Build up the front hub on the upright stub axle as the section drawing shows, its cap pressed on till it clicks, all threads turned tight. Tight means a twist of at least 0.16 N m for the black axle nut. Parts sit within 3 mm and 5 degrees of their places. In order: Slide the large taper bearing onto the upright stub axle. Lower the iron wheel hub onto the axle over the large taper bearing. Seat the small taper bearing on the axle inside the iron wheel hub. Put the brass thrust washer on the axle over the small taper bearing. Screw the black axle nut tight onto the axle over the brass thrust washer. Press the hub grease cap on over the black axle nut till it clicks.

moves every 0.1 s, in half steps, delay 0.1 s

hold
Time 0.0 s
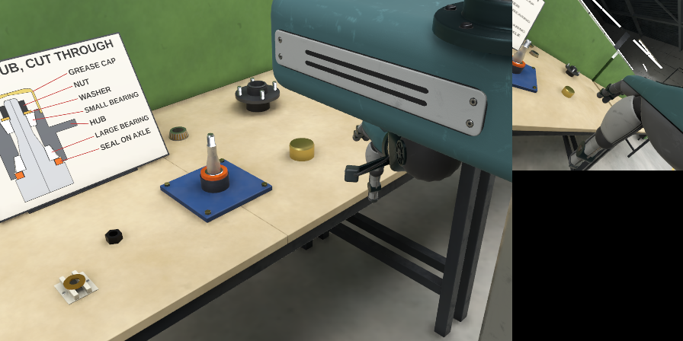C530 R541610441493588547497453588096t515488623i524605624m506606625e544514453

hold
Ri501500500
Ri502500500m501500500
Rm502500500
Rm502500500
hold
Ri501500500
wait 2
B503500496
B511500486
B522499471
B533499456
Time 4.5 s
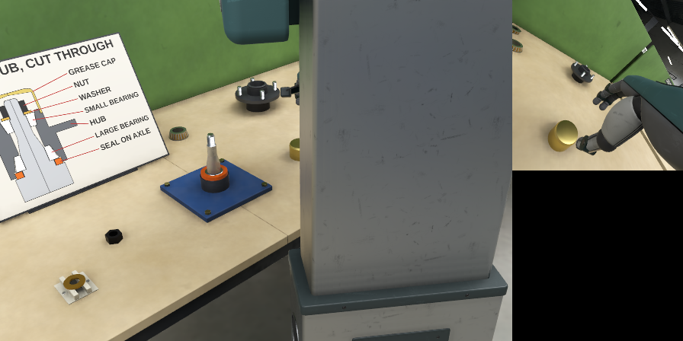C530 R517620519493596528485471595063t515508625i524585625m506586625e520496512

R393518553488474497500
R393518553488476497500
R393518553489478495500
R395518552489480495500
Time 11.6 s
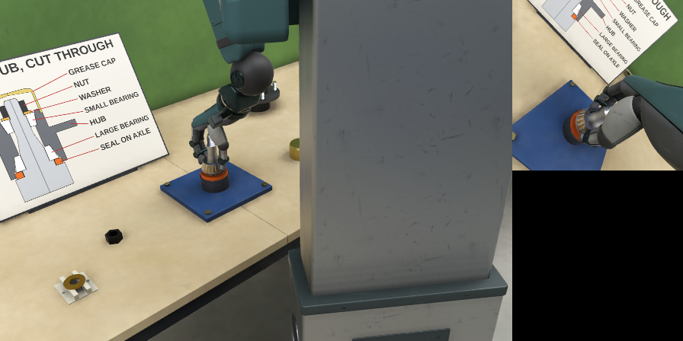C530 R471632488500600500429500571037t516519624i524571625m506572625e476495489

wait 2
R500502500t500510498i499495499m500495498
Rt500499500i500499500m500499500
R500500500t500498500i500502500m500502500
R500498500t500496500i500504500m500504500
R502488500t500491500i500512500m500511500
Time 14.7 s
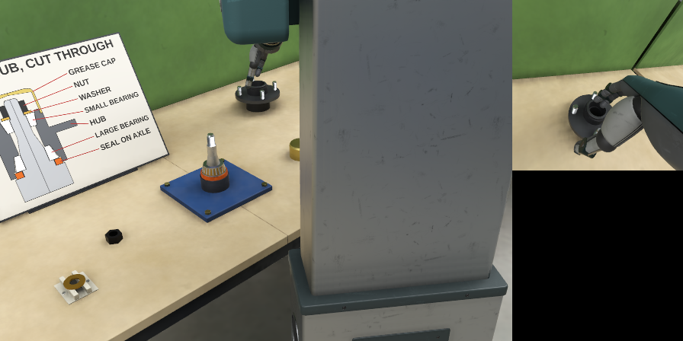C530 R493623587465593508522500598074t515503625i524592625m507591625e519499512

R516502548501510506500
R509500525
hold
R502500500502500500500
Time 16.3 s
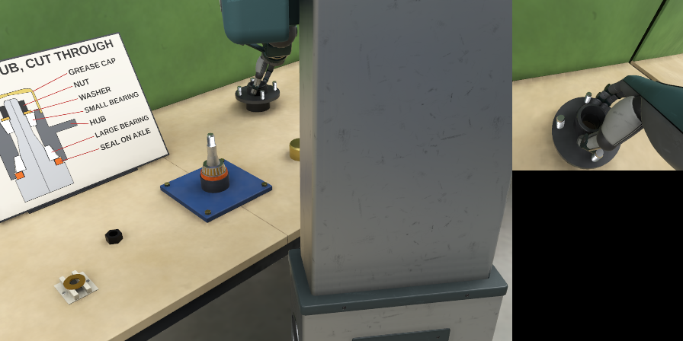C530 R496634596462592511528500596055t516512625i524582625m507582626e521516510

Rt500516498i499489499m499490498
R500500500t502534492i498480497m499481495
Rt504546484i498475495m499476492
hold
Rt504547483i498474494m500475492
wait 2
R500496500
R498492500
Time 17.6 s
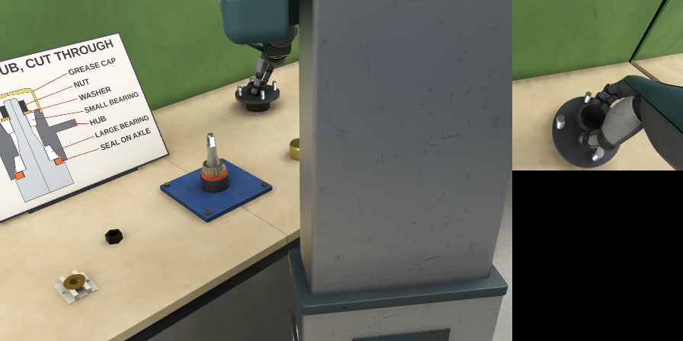C530 R496633595463592510528501596049t515515625i525579625m507580625e521515510

R500472502
R500466500t509547483
R500456496
R501440492
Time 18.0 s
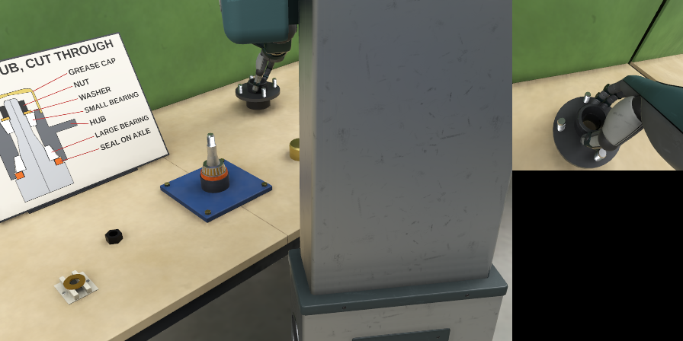C530 R496630596462592511528500596049t512515625i525579625m507580625e520510511

R497432477500498500500
R491436457500496500500
R486446434500494500500
R482448419500494500500t509547482i496474494
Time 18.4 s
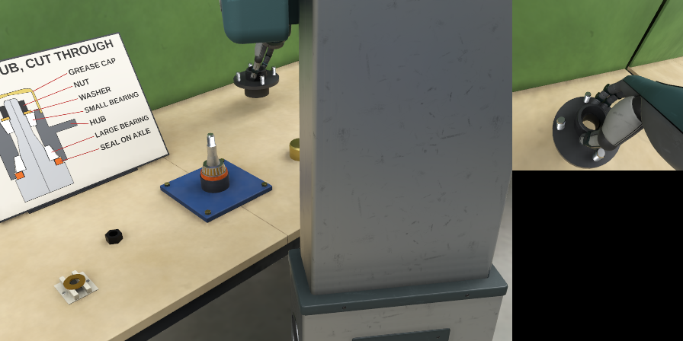C530 R495619590463592510526500596049t513515625i525579625m507579625e519494512

R477454405500492500500
R476460396500492500500
R475464390498490500500
R475464392498490500500
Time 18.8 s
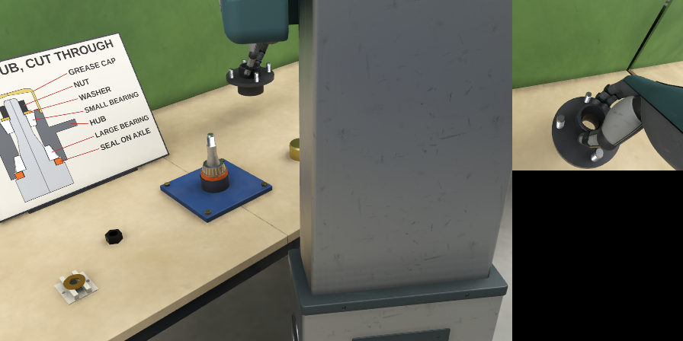C530 R491612571462592509521499598049t516515625i524579626m506579625e515480510

R473466392500490500500
R473466390500488502500
R473466390500488500500
R475466390498486500500
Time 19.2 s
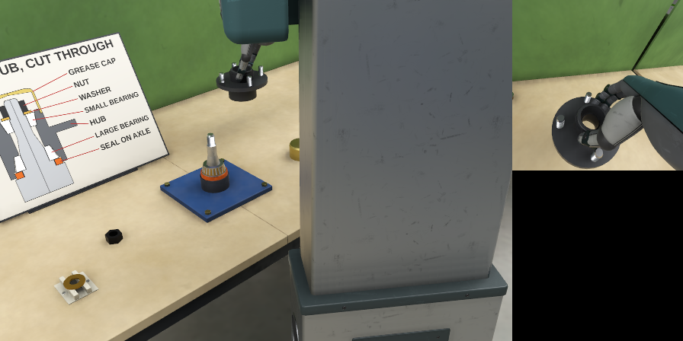C530 R486606549461592506514499599049t516515625i524579626m506579625e509471506

R473468390498484500500
R473468392500484500500
R473468392500484502500
R473470392498482502500
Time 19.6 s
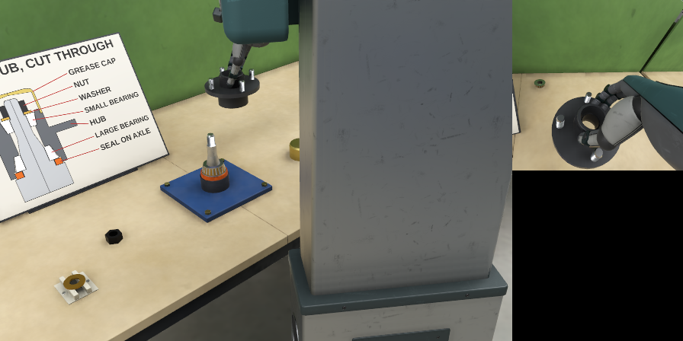C530 R482602530461592502504499600049t516515625i524579626m506579625e504467502

R475474392498480500500
R476476396500480500500
R477480407500480502500
R478484417498482502500
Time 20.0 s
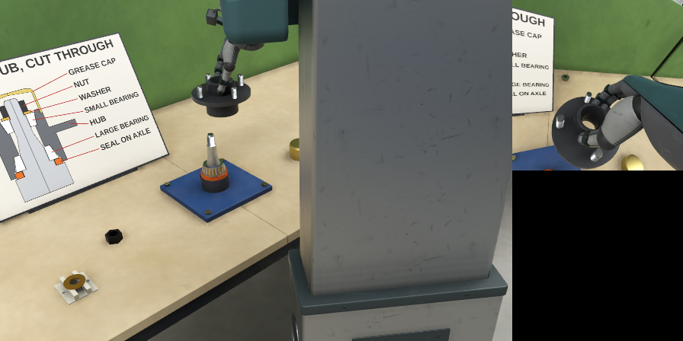C530 R478598508462592497491500600049t516515625i524579626m506579625e495464496

R483486427498482500500
R485488438500484500500
R488492450500488502500
R491492461500490502500
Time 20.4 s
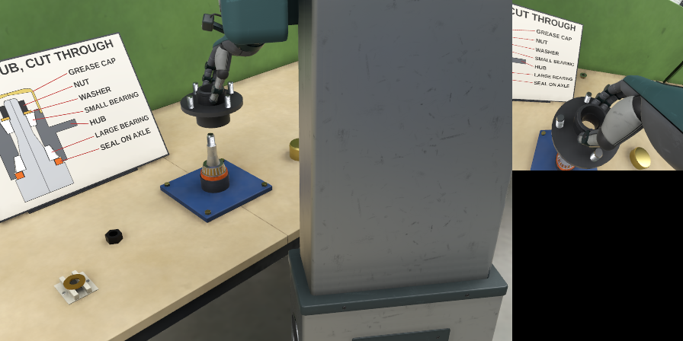C530 R474596494462592492479500598049t516515625i524579626m506579625e487465491

R495492475
hold
hold
hold
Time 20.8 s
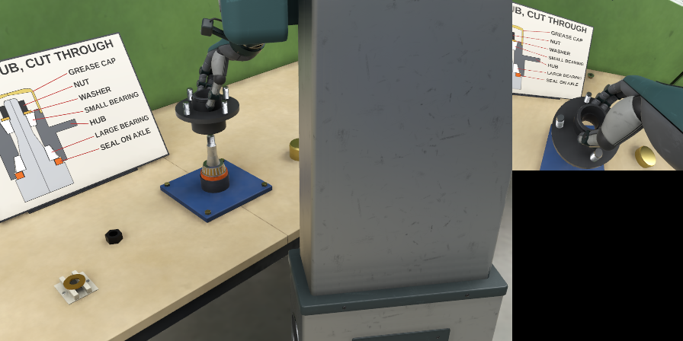C530 R473597488462592490475500597049t516515625i524579626m506579625e483466488

hold
hold
R500492496t505547482
hold
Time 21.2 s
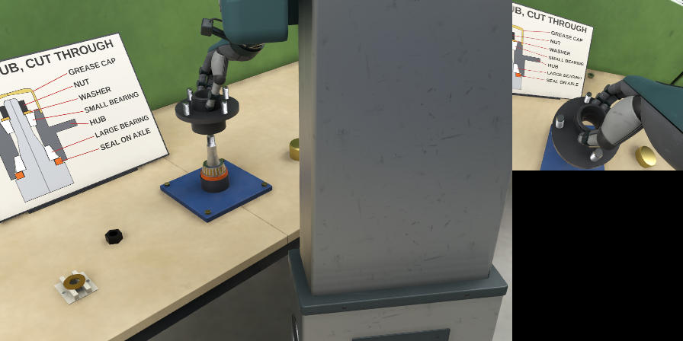C530 R473597488462592490475500597049t516515625i524579626m506579625e483466488

hold
hold
R502500498
R504512500
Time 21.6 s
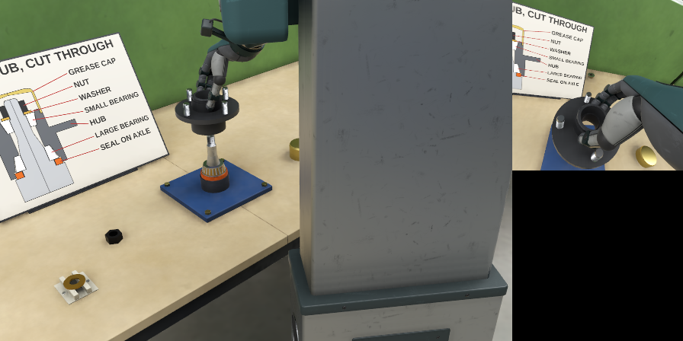C530 R473597488462592490475500597049t515515625i524579626m506579625e483467489

R504528500
R502540500
R500554498
R500562498
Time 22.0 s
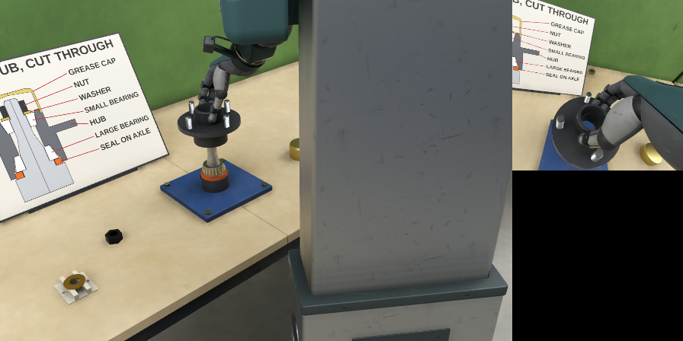C530 R473607488462592490475500597049t515515625i524579626m506579625e481478491

R502560498
R502550498t504547482
R502536498
R502524498
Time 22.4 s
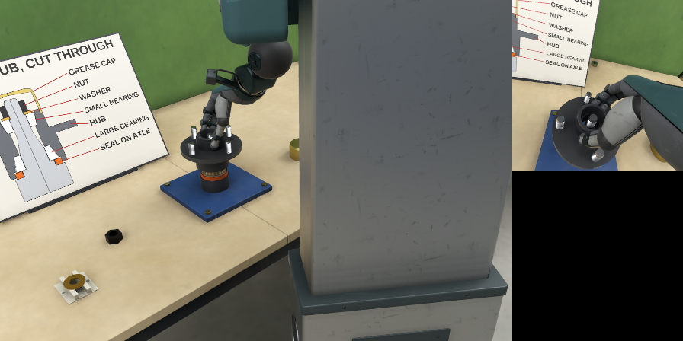C530 R473619488462592490475500597049t514515625i524579626m506579625e480489492

R502514498
R502508498
R502502500
hold
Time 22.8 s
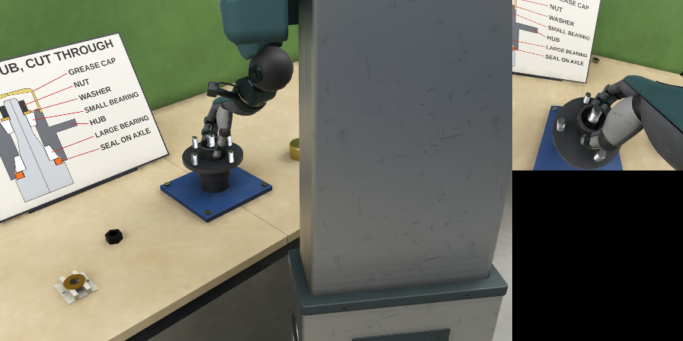C530 R473623488462592490475500597049t512514624i524578626m506579625e480495492

hold
R502492500
hold
hold
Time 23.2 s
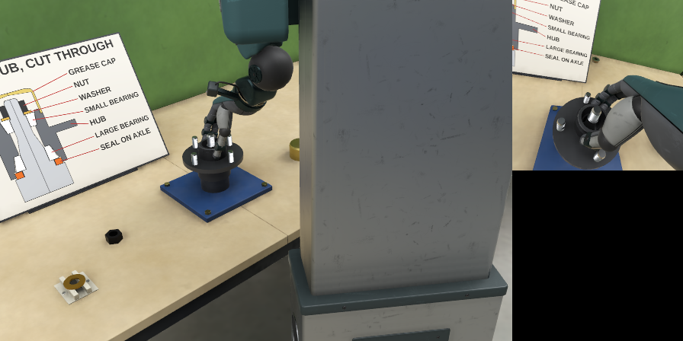C530 R473623488462592490475500597049t512514624i524578626m506579625e480495492

hold
R502492500t508547483i497475494
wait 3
Rt508546484i497476494m499476492
R500502498t503523496i499488498m500488497
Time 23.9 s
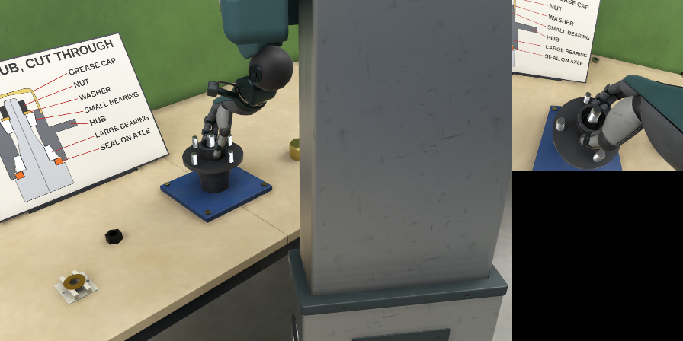C530 R473623488462592490475500597049t513514624i524578626m506579625e480495492

R500504498t499500500i500501500m501500500
Rt499498500i500502500m501502500
R500500498t500496500i500504500m500504500
R500490498t501488499i500511500m500511500
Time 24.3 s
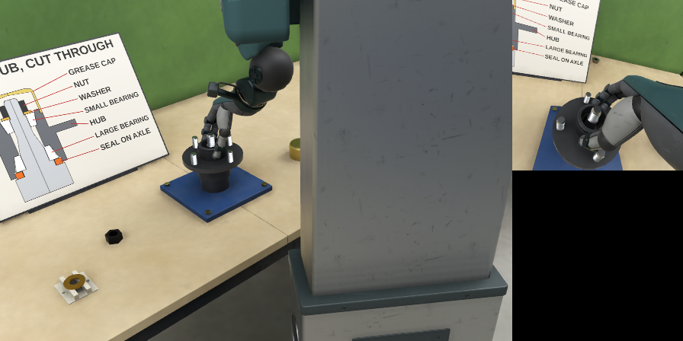C530 R473623488462592491475499597053t513512625i525581626m507581626e480495492

R500476498t502490499i499512499m500512499
R500460498500496498500t502496500i499504500m500506500
R500450498503492494500t501502500i500498500m500498500
R498458500505484489500i500496500m500495500
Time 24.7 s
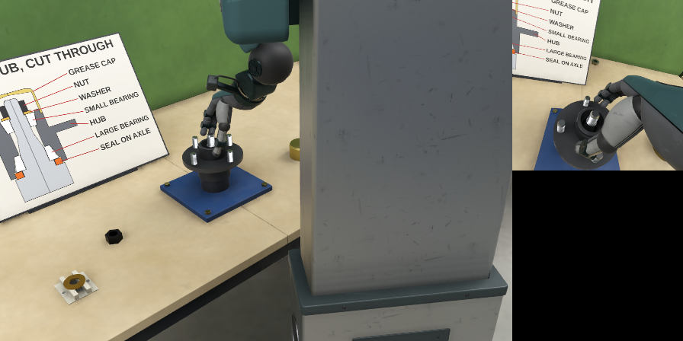C530 R473619488463592490474500597074t515503624i524591625m507592625e480490492

R496470500508478485500
R496480500510476481500t500501500
R496486500510474481500
R496488500510474481500
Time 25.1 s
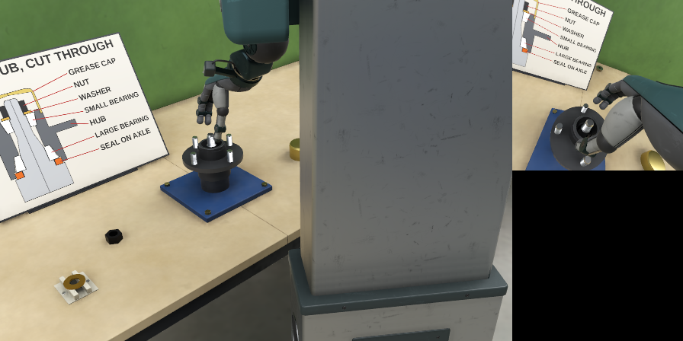C530 R473612488475597491459497591067t515506624i524587625m506587625e480479490

R496490498510474481500
R496490498510474483500
R498492498508474483500
R498492500508476483500
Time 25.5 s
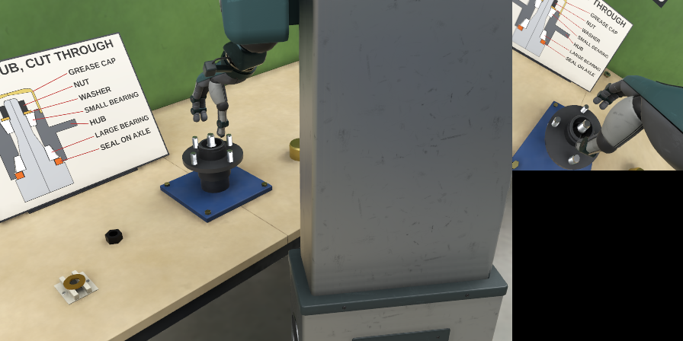C530 R472610488489599495442497581067t515506624i524587625m506587625e479474488

R498494500508478487500
R498496500505482491500
R498496498503488492500
R498498500502492496500
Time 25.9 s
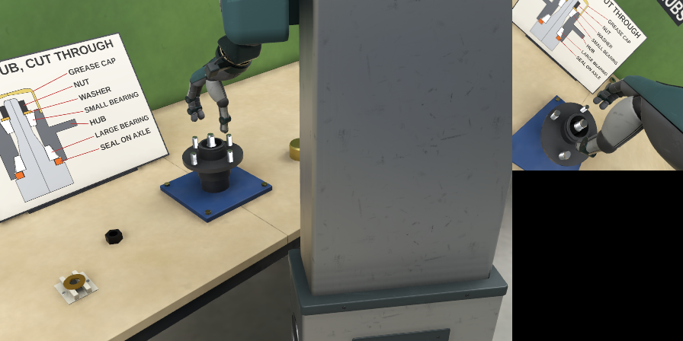C530 R472609488499600499431500572067t515506624i524587625m506587625e479471487

hold
R500500500500500500500
hold
B501500501
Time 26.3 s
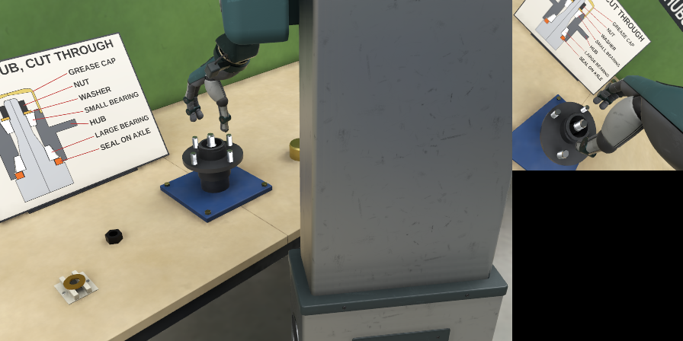C530 R472609488500600500429500571067t515506624i524587625m506587625e479471487

B510500508
B525500521
B540502539
B549503553
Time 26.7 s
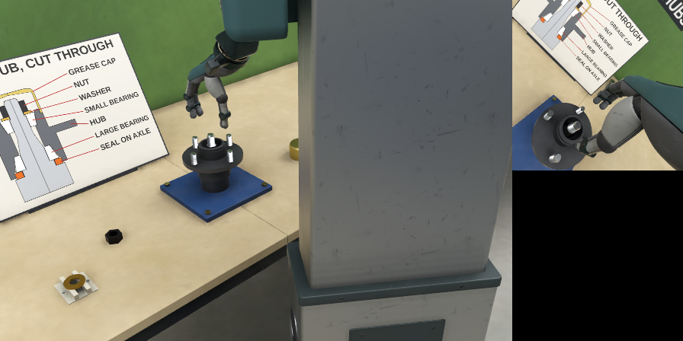C530 R470609494500600500427500569067t515506624i524587625m506587625e476471493

B549503551
R498500496 B540503541
B524502528
R502498496
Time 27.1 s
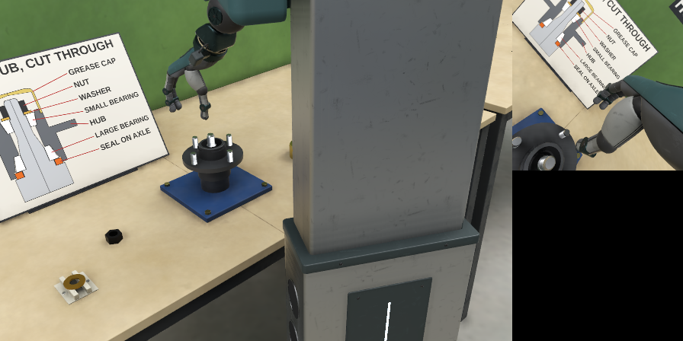C530 R460609503500600499421500561067t515506624i524587625m506587625e468471502

hold
hold
hold
hold
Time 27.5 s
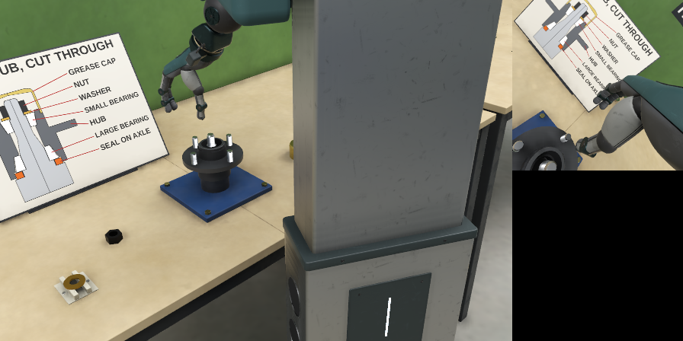C530 R459609502500600500420500560067t515506624i524587625m506587625e466471502

hold
hold
hold
hold
